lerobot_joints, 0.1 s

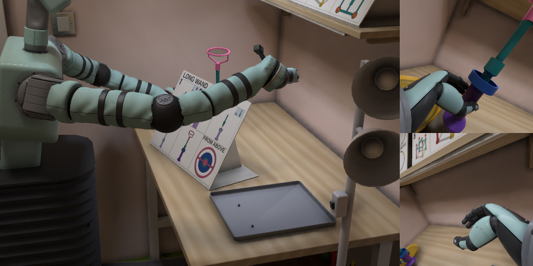R joints 84 49 -45 53 130 -56 42, 726 -147 1100, -2 88 -47, 100 2 0, 30, tips 13 18 104, 18 61 105, 3 61 105. L joints 44 55 -47 60 29 20 104, 686 343 841, 54 -81 -25, -84 -53 -12, 22, tips 13 -20 104, 19 -54 105, 4 -55 105. Torso joints 204. Base. Camera 155 -1522 1555, 22 89 -39, 97 -24 0
{"right_j1.pos": 83.5, "right_j2.pos": 48.6, "right_j3.pos": -45.1, "right_j4.pos": 52.9, "right_j5.pos": 130.3, "right_j6.pos": -56.3, "right_j7.pos": 42.2, "right_grip.pos": 38, "right_thumb_x.pos": 13.0, "right_thumb_y.pos": 18.1, "right_thumb_z.pos": 104.2, "right_index_x.pos": 17.6, "right_index_y.pos": 61.0, "right_index_z.pos": 105.2, "right_middle_x.pos": 3.2, "right_middle_y.pos": 60.9, "right_middle_z.pos": 104.8, "left_j1.pos": 44.0, "left_j2.pos": 55.2, "left_j3.pos": -47.1, "left_j4.pos": 60.2, "left_j5.pos": 29.3, "left_j6.pos": 20.3, "left_j7.pos": 104.3, "left_grip.pos": 27, "left_thumb_x.pos": 12.9, "left_thumb_y.pos": -20.4, "left_thumb_z.pos": 104.3, "left_index_x.pos": 18.6, "left_index_y.pos": -54.4, "left_index_z.pos": 104.9, "left_middle_x.pos": 3.9, "left_middle_y.pos": -55.2, "left_middle_z.pos": 104.9, "t1.pos": 204.0, "forward.pos": 0.0, "left.pos": 0.0, "turn_left.pos": 0.0}

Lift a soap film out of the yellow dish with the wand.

{"right_j1.pos": 83.5, "right_j2.pos": 48.6, "right_j3.pos": -45.1, "right_j4.pos": 52.9, "right_j5.pos": 130.3, "right_j6.pos": -56.3, "right_j7.pos": 42.2, "right_grip.pos": 38, "right_thumb_x.pos": 13.7, "right_thumb_y.pos": 18.3, "right_thumb_z.pos": 104.3, "right_index_x.pos": 17.5, "right_index_y.pos": 61.0, "right_index_z.pos": 105.0, "right_middle_x.pos": 3.2, "right_middle_y.pos": 61.0, "right_middle_z.pos": 104.8, "left_j1.pos": 46.5, "left_j2.pos": 54.5, "left_j3.pos": -53.9, "left_j4.pos": 55.6, "left_j5.pos": 28.2, "left_j6.pos": 27.0, "left_j7.pos": 110.6, "left_grip.pos": 9, "left_thumb_x.pos": 19.8, "left_thumb_y.pos": -64.8, "left_thumb_z.pos": 80.0, "left_index_x.pos": 16.0, "left_index_y.pos": -23.9, "left_index_z.pos": 88.0, "left_middle_x.pos": 4.1, "left_middle_y.pos": -39.4, "left_middle_z.pos": 97.4, "t1.pos": 204.1, "forward.pos": 0.0, "left.pos": 0.0, "turn_left.pos": 0.0}
